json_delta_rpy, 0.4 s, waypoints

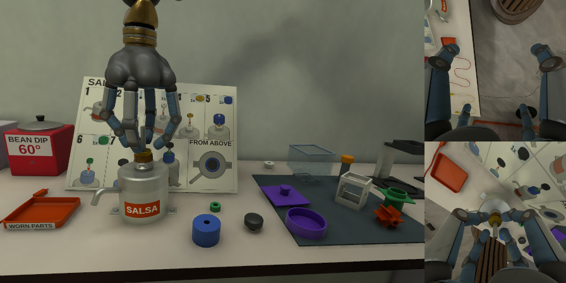R 550 127 930, 0 0 -100, -48 -88 0, 43, tips 0 -32 179, 31 0 179, 0 31 179, -31 0 179. L 338 480 1086, 8 -3 -100, -91 -40 -6, 195, tips 0 110 179, 110 0 179, 0 -110 179, -110 0 179. Base. Camera 103 217 1062, 83 -48 -28, -48 -87 7

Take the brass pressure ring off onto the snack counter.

{"right": {"position": {"x": -1.0, "y": 0.6, "z": -16.1}, "rotation": {"roll": 0.2, "pitch": 0.1, "yaw": 1.0}, "grip": 0.15, "thumb": {"thumb_x": 0.0, "thumb_y": 8.4, "thumb_z": 0.0}, "index": {"index_x": -7.2, "index_y": 0.0, "index_z": 0.1}, "middle": {"middle_x": 0.0, "middle_y": -7.5, "middle_z": 0.1}, "ring": {"ring_x": 7.1, "ring_y": 0.0, "ring_z": 0.1}}, "left": {"position": {"x": 0.0, "y": 0.2, "z": 0.1}}}
